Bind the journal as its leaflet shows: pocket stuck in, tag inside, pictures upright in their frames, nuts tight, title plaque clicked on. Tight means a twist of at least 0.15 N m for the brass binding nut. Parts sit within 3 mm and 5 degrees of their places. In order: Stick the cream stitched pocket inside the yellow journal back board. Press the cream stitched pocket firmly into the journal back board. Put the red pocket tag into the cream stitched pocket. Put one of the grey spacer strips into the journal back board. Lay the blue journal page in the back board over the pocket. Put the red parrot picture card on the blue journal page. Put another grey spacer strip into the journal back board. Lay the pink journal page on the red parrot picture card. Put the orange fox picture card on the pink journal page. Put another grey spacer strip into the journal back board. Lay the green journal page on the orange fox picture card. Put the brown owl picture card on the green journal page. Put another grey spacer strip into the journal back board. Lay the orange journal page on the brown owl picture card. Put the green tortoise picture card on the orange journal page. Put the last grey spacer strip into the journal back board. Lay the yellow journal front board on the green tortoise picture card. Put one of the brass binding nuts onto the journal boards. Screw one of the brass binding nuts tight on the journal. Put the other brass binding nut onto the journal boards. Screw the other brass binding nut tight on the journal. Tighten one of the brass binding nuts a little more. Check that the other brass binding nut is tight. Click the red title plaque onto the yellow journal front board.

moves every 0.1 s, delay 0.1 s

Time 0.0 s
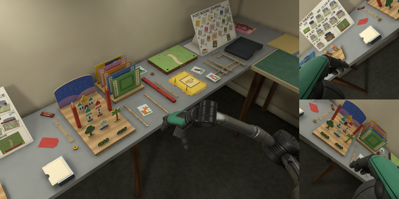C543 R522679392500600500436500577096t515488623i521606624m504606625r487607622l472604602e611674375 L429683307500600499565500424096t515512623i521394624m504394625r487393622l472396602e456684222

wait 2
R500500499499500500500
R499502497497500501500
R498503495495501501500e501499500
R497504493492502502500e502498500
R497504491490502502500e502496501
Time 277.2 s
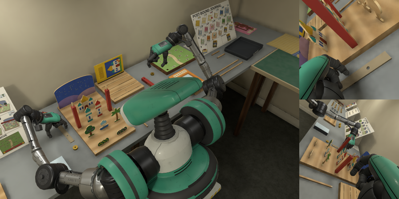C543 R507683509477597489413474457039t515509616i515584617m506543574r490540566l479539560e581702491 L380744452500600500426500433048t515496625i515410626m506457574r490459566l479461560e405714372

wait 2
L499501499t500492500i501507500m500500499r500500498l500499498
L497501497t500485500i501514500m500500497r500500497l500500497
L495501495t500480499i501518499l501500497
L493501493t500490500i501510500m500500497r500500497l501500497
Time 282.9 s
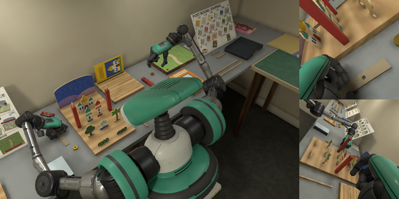C543 R507683509477597489413474457039t515509616i515584617m506543574r490540566l479539560e581702491 L381749449500600500427500431008t517470606i518437607m507456569r490460561l479461556e405718367

L500501500
L500500500m500500497r500499498l500499498
L500498500
L500495500
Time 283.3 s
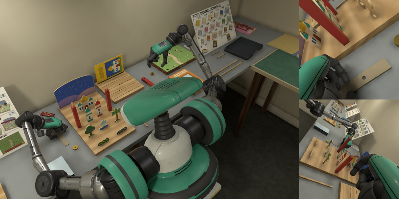C543 R507683509477597489413474457039t515509616i515584617m506543574r490540566l479539560e581702491 L381749449500600500427500431008t517470606i518437607m507456566r490460559l479460553e405718367

L500491500t500494497i501507497m500499498r499499498l500499498
L501485500
L501477500
L502466501r500498499
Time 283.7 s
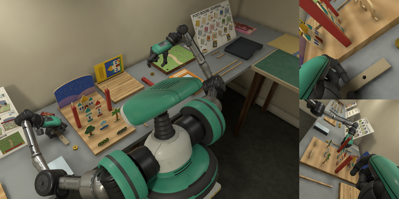C543 R507683509477597489413474457039t515509616i515584617m506543574r490540566l479539560e581702491 L381746449500600500427500431009t518470607i518437608m507456564r490459557l478459552e405717368

L503456501
L505447502500501499500
L506441503
L506439504
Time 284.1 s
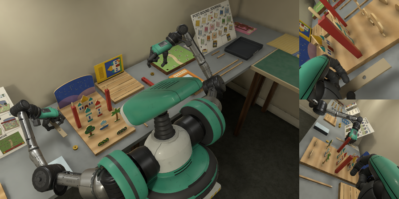C543 R507683509477597489413474457039t515509616i515584617m506543574r490540566l479539560e581702491 L382729449500600500427500431009t518470607i518437608m507455563r490457556l478459551e403711371

L507439504e497464513
L510442504500501500500e498462510
L515448506e500464509
L524460512e502474509
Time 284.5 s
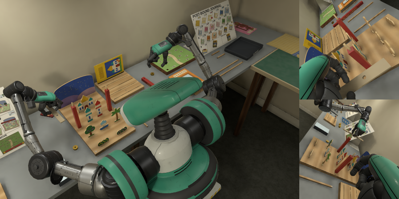C543 R507683509477597489413474457039t515509616i515584617m506543574r490540566l479539560e581702491 L385704451500600500427500432009t518470607i518437608m507455563r490457556l478459551e402697376

L535475518e503487510
L545488523
L552495526500501500500
L555499527
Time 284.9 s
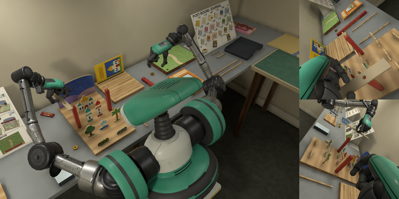C543 R507683509477597489413474457039t515509616i515584617m506543574r490540566l479539560e581702491 L398693458500600500426500432009t518470607i518437608m507455563r490457556l478459551e403690380

L556500528
L556499528
L556499528e513499522
L556499528501501500500e515497524
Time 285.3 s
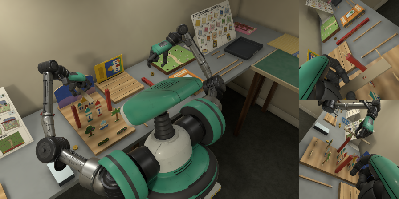C543 R507683509477597489413474457039t515509616i515584617m506543574r490540566l479539560e581702491 L420693469500600500426500433009t518470607i518437608m507455563r490457556l478459551e408692389

L556500527e517496525
L556500527e520496527
L555499528e522494526
L555500528500501499500
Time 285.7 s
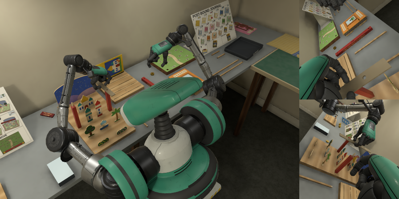C543 R507683509477597489413474457039t515509616i515584617m506543574r490540566l479539560e581702491 L443693480499600500425500434009t518470607i518437608m507455563r490457556l478459551e415691399

L555501527
L551506525
L544514522
L534528516501500500500
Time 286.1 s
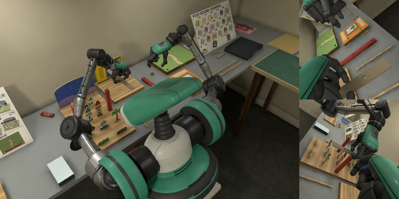C543 R507683509477597489413474457039t515509616i515584617m506543574r490540566l479539560e581702491 L465693492500600499424500435009t518470607i518437608m507455563r490457556l478459551e426688410

L522541511
L513551507e499528498
L509556505501501500500e497529495
L507553503
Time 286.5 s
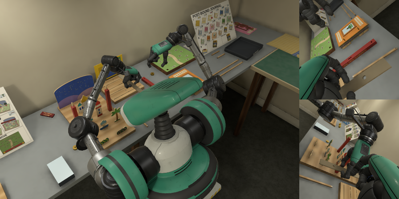C543 R507683509477597489413474457039t515509616i515584617m506543574r490540566l479539560e581702491 L476708497500600500424500435009t518470607i518437608m507455563r490457556l478459551e430696413

L506545502
L504532502
L503518501
L501507500
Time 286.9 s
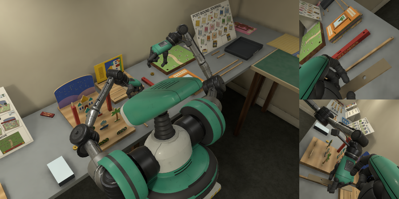C543 R507683509477597489413474457039t515509616i515584617m506543574r490540566l479539560e581702491 L478727498500600500424500435009t518470607i518437608m507455563r490457556l478459551e430705411

hold
hold
hold
Lt499494497 B500498500
B499493500
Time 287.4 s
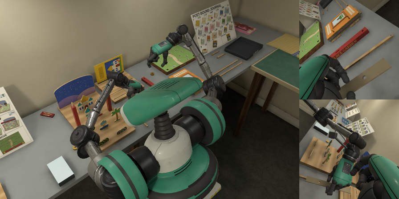C543 R507683509477597489413474457039t515509616i515584617m506543574r490540566l479539560e581702491 L479729498500600500424500435009t518470607i518437608m507455563r490457556l478459551e430706411

B498485500
L502500501 B496476500
B495468500
B494461500
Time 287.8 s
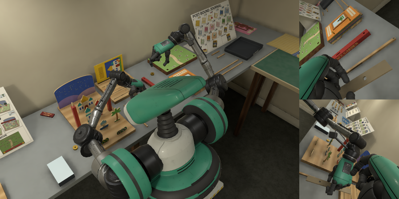C543 R511682512477597489413475457039t515509616i515584617m506543574r490540566l479539560e586702494 L483729501500600501424501435009t517470607i518437608m507455563r490457556l478459551e435706414

B494455500
B493450500
B492446500
B492443500
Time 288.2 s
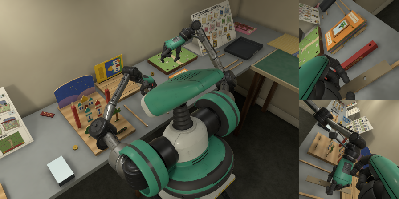C543 R526683521477597489413475457039t515509616i515584617m506543574r490540566l479539560e601702504 L498729511500600501424500435009t517470607i518437608m507455563r490457556l478459551e450706423

B492441500
B492441500
B491442500
B492445500
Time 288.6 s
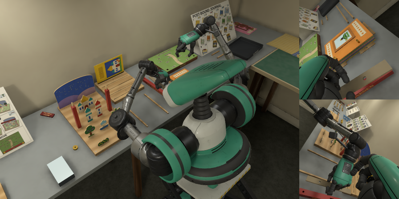C543 R544683532477597489413474457039t515509616i515584617m506543574r490540566l479539560e621702516 L516729522500600500424500435009t517470607i518437608m507455563r490457556l478459551e470706436

B493448500
B494453500
B494459500
B495466500
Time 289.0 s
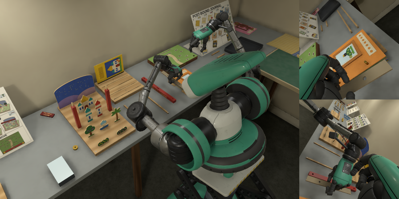C543 R563683544477597489413474457039t515509616i515584617m506543574r490540566l479539560e639702528 L535729534500600500424500435009t517470607i518437608m507455563r490457556l478459551e488706447

B496473500
B497482500
B498490500
hold
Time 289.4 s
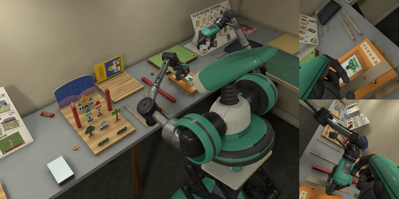C543 R575683552477597489413474457039t515509616i515584617m506543574r490540566l479539560e649702534 L547729541500600500424500435009t517470607i518437608m507455563r490457556l478459551e498706453

hold
hold
hold
hold
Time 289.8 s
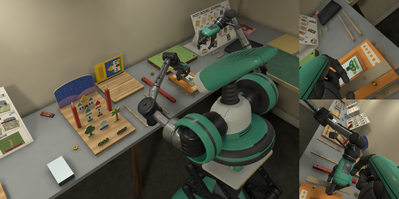C543 R575683552477597489413474457039t515509616i515584617m506543574r490540566l479539560e650702534 L547729541500600500424500435009t517470607i518437608m507455563r490457556l478459551e499706454

hold
hold
L500502500
L500506500499500499500
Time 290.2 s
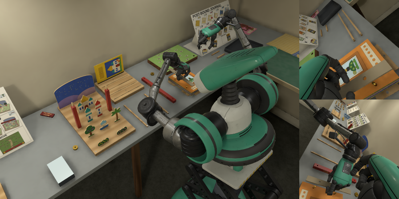C543 R575683552477597489413474457039t515509616i515584617m506543574r490540566l479539560e650702534 L547729541500600500424500435009t517470607i518437608m507455563r490457556l478459551e499706454

L501511499
L501513499498500498500
L501514499498499498500
L500512500
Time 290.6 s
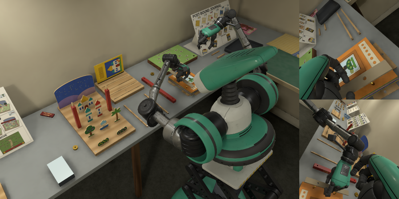C543 R575683552477597489413474457039t515509616i515584617m506543574r490540566l479539560e650702534 L548733541501600499424500435009t517470607i518437608m507455563r490457556l478459551e499708453

L500509500i502508496
L500505500
hold
hold
